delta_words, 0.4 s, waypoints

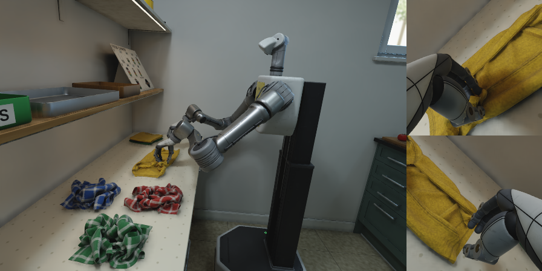R -156 437 1432, -3 100 -1, -99 -3 -14, 28, tips 15 28 134, 25 73 135, 7 73 135, -11 73 132. L -185 478 1176, -2 100 0, 97 2 -24, 22, tips 16 -32 134, 25 -70 135, 7 -70 135, -11 -67 132. Base. Camera 1313, 2 26 97, 100 -7 0

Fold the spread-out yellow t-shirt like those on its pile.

R right 0 open 1t500501500i500501500m500500500r500500500 L close 12t501494500i500507500m500507500r500510500 B500500500
